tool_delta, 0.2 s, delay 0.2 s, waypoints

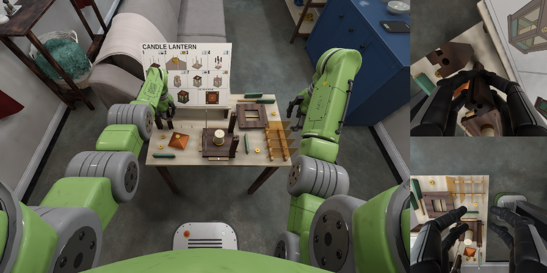R 345 567 394, 0 100 0, 2 0 -100, 40, tips 19 -28 147, 18 28 147, -18 28 147, -18 -28 147. L -194 761 563, 0 100 0, 50 0 86, 0, tips 19 7 146, 18 -8 146, -18 -6 146, -18 8 146. Base. Camera 1673, 0 87 50, 100 0 0

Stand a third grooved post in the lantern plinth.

R500501500500500500499i500500500m500500500r500500500 L500500480500500500501t499487494i500518491m500518490r500482491 B501500500
